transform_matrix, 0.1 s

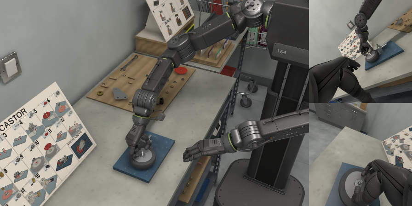R 621 -377 59, -9 28 -96, 96 -25 -16, 18, tips 14 18 91, 14 61 92, 5 36 62, -9 34 55, -18 33 50. L 589 -168 116, 12 -27 -96, -41 87 -29, 81, tips 13 10 103, 18 -89 104, 3 -90 105, -11 -90 102, -24 -88 86. Base. Camera 1316 101 938, -68 -41 -61, -52 85 0
right matrix: 0.283 0.955 -0.086 0.621 0.927 -0.249 0.281 -0.377 0.247 -0.159 -0.956 0.059; gripper: 0.018; thumb: 0.014 0.018 0.091; index: 0.014 0.061 0.092; middle: 0.005 0.036 0.062; ring: -0.009 0.034 0.055; little: -0.018 0.033 0.050
left matrix: -0.906 -0.406 0.122 0.589 -0.424 0.866 -0.265 -0.168 0.002 -0.292 -0.956 0.116; gripper: 0.081; thumb: 0.013 0.010 0.103; index: 0.018 -0.089 0.104; middle: 0.003 -0.090 0.105; ring: -0.011 -0.090 0.102; little: -0.024 -0.088 0.086
base: 0.000 0.000 0.000

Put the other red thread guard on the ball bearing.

right matrix: 0.345 0.937 -0.061 0.600 0.907 -0.316 0.278 -0.383 0.241 -0.151 -0.959 0.086; gripper: 0.017; index: 0.014 0.060 0.092; ring: -0.009 0.034 0.054; little: -0.017 0.033 0.050
left matrix: -0.906 -0.406 0.123 0.589 -0.424 0.866 -0.265 -0.168 0.002 -0.292 -0.956 0.116
